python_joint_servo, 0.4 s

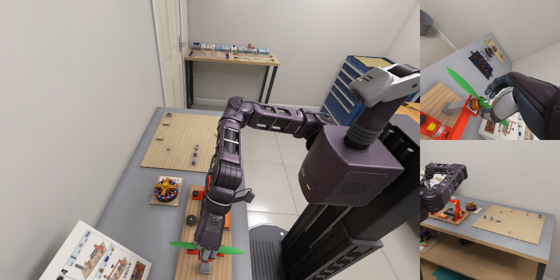R joints 102 -1 -94 88 88 -50 5, 441 229 1070, 20 -2 -98, 8 100 0, 27, tips 12 20 104, 20 58 105, 5 59 105, -8 34 55, -18 33 50. Torso joints 683. Base. Camera 444 426 1614, 2 -75 -66, -100 -7 4
arm.servo_j([1.788, -0.025, -1.642, 1.528, 1.535, -0.872, 0.081])
arm.gripper.move(0.027)
arm.move_thumb(0.012, 0.020, 0.104)
arm.move_index(0.020, 0.058, 0.105)
arm.move_middle(0.005, 0.059, 0.105)
arm.move_ring(-0.008, 0.034, 0.055)
arm.move_little(-0.018, 0.033, 0.050)
torso.move(0.683)
base.move(0.000, 0.000, 0.000)

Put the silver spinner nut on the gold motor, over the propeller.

arm.servo_j([1.838, 0.185, -1.651, 1.751, 1.513, -0.888, 0.220])
arm.move_thumb(0.012, 0.019, 0.104)
torso.move(0.684)
